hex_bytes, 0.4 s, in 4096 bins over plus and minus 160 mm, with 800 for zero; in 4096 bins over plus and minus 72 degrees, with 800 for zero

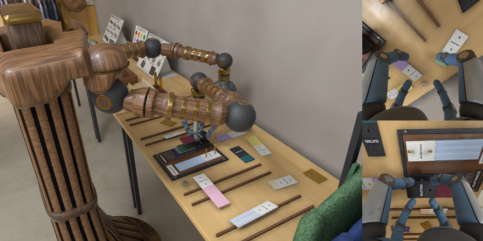R 57 835 1342, 0 100 1, -95 -1 31, 66, tips 0 -42 178, 43 -4 177, -3 43 178, -44 3 177. L 198 814 1541, 0 100 0, -46 0 89, 100, tips 0 60 178, 60 0 179, 0 -60 179, -60 0 179. Base. Camera 928, -2 49 87, 100 4 0

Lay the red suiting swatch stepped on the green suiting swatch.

8127F88BA7EF7E980EBD78008008008008008008008008008008008008027FB7FE7FD8008007CD800800800800800800800800800800800800800800800
